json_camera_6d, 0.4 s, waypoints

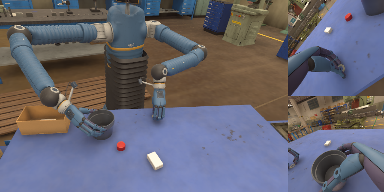R -204 117 833, 70 33 63, 40 55 -73, 116, tips 15 -38 132, 23 104 142, 6 101 142, -10 97 138. L 59 101 997, -9 76 64, -14 -65 75, 30, tips 14 -19 145, 23 -64 142, 6 -64 142, -10 -65 137. Camera 1540, 8 -81 -57
{"right": {"position": [-0.204, 0.117, 0.833], "rotation": [0.589, -0.766, -0.257, 0.400, 0.553, -0.731], "gripper": 0.116, "thumb": [0.015, -0.038, 0.132], "index": [0.023, 0.104, 0.142], "middle": [0.006, 0.101, 0.142], "ring": [-0.010, 0.097, 0.138]}, "left": {"position": [0.059, 0.101, 0.997], "rotation": [-0.986, 0.024, -0.165, -0.141, -0.648, 0.748], "gripper": 0.030, "thumb": [0.014, -0.019, 0.145], "index": [0.023, -0.064, 0.142], "middle": [0.006, -0.064, 0.142], "ring": [-0.010, -0.065, 0.137]}}

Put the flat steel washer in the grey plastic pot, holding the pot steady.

{"right": {"position": [-0.204, 0.117, 0.833], "rotation": [0.589, -0.766, -0.257, 0.400, 0.553, -0.731], "gripper": 0.112, "thumb": [0.015, -0.026, 0.138], "index": [0.022, 0.093, 0.143], "middle": [0.006, 0.090, 0.142], "ring": [-0.010, 0.096, 0.138]}, "left": {"position": [0.048, 0.059, 1.059], "rotation": [-0.986, 0.024, -0.164, -0.139, -0.658, 0.740], "gripper": 0.030, "thumb": [0.014, -0.019, 0.145], "index": [0.023, -0.064, 0.143], "middle": [0.006, -0.064, 0.142], "ring": [-0.010, -0.065, 0.137]}}
